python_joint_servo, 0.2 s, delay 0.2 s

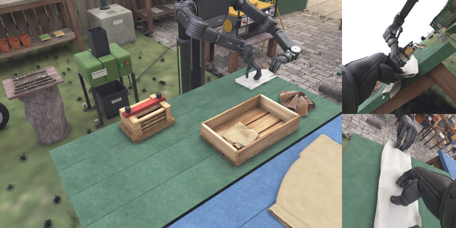R joints 93 29 -118 94 85 -39 13, 516 -55 18, -12 -17 -98, 55 81 -20, 33, tips 12 17 104, 18 62 105, 3 62 105, -11 63 102, -24 65 92. L joints 48 34 -63 57 148 -70 -106, 531 102 10, -1 -70 -71, 1 71 -70, 0, tips 10 -37 105, 19 -40 105, 3 -43 105, -10 -38 103, -24 -40 91. Torso joints 679. Base. Camera 1434 -1239 858, -67 44 -60, 59 81 -6
right.servo_j([1.626, 0.500, -2.059, 1.640, 1.487, -0.672, 0.223])
right.gripper.move(0.033)
right.move_thumb(0.012, 0.017, 0.104)
right.move_index(0.018, 0.062, 0.105)
right.move_middle(0.003, 0.062, 0.105)
right.move_ring(-0.011, 0.063, 0.102)
right.move_little(-0.024, 0.065, 0.092)
left.servo_j([0.839, 0.596, -1.103, 1.000, 2.585, -1.223, -1.844])
left.gripper.move(0.000)
left.move_thumb(0.010, -0.037, 0.105)
left.move_index(0.019, -0.040, 0.105)
left.move_middle(0.003, -0.043, 0.105)
left.move_ring(-0.010, -0.038, 0.103)
left.move_little(-0.024, -0.040, 0.091)
torso.move(0.679)
base.move(0.000, 0.000, 0.000)

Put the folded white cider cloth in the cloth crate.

right.servo_j([1.644, 0.509, -2.051, 1.655, 1.501, -0.693, 0.219])
right.gripper.move(0.035)
right.move_index(0.018, 0.066, 0.106)
right.move_middle(0.003, 0.063, 0.105)
left.servo_j([0.845, 0.613, -1.099, 1.043, 2.581, -1.204, -1.816])
left.move_thumb(0.023, -0.087, 0.059)
left.move_index(0.012, -0.009, 0.082)
left.move_middle(0.005, -0.026, 0.095)
left.move_ring(-0.010, -0.039, 0.102)
left.move_little(-0.023, -0.041, 0.091)
